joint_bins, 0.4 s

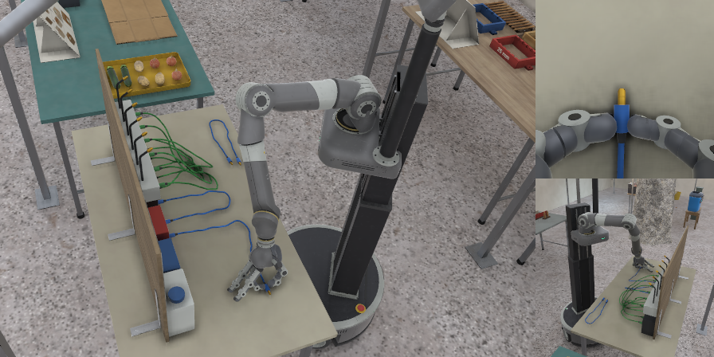R joints -26 76 34 108 45 -13 -39, 257 487 807, -14 41 -90, 84 53 11, 9, tips 0 -20 157, 30 121 160, 0 13 161, -30 120 161. Torso joints 944. Base. Camera 231 1498 2454, 5 -68 -73, -98 -17 9

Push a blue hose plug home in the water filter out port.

128 128 128 128 128 128 128 0 128 142 118 128 118 137 128 108 112 128 118 137 128 128 128 128
